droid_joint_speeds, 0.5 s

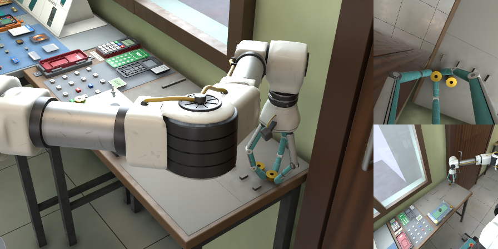R joints 103 49 -105 95 93 -79 -45, 651 -295 17, 0 0 -100, 0 100 0, 22, tips 0 -17 199, 16 9 199, -15 9 199. Torso joints 265. Base. Camera 42 -926 782, 42 69 -59, 86 -51 1

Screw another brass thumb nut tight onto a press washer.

[0.16, -0.14, 0.09, 0.36, 0.10, -0.14, -0.71, 0.96, 0.000, 0.000, 0.000, -0.002, 0.002, 0.000, 0.000, 0.000, 0.000, -0.002, 0.000, 0.000, 0.000]
